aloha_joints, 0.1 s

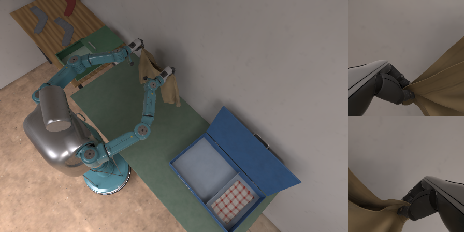R joints 87 18 -74 63 19 -47 64, 750 -114 530, 64 5 -76, 76 0 65, 0, tips 15 37 125, 21 51 126, 8 50 125. L joints 87 22 -72 65 14 -55 58, 750 188 531, 63 18 -75, -77 0 -64, 0, tips 15 -38 125, 22 -49 125, 4 -46 125. Torso joints 477. Base. Camera 101 -729 1827, 31 27 -91, 72 -69 4
[1.514, 0.380, -1.264, 1.136, 0.237, -0.964, 1.005, 0.00, 0.015, -0.038, 0.125, 0.022, -0.049, 0.125, 0.004, -0.046, 0.125, 1.525, 0.315, -1.291, 1.099, 0.329, -0.816, 1.110, 0.00, 0.015, 0.037, 0.125, 0.021, 0.051, 0.126, 0.008, 0.050, 0.125, 0.477, 0.000, 0.000, 0.000]

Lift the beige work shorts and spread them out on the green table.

[1.501, 0.297, -1.266, 0.988, 0.138, -0.867, 1.059, 0.00, 0.019, -0.072, 0.108, 0.018, -0.028, 0.115, 0.005, -0.036, 0.119, 1.512, 0.280, -1.284, 0.969, 0.274, -0.699, 1.116, 0.00, 0.019, 0.071, 0.109, 0.019, 0.028, 0.115, 0.005, 0.040, 0.119, 0.477, 0.000, 0.000, 0.000]
